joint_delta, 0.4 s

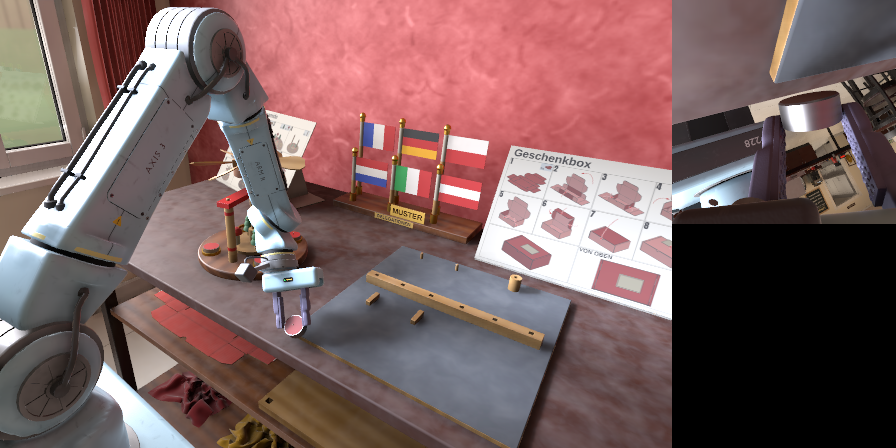R joints -8 38 1 120 -47 64 -6, 417 -19 39, -38 -46 -80, 44 -85 28, 37. Torso joints 452. Base. Camera -8 -452 500, 73 55 -41, 61 -79 3

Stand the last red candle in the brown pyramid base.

R464412550528507530429497 B500500500
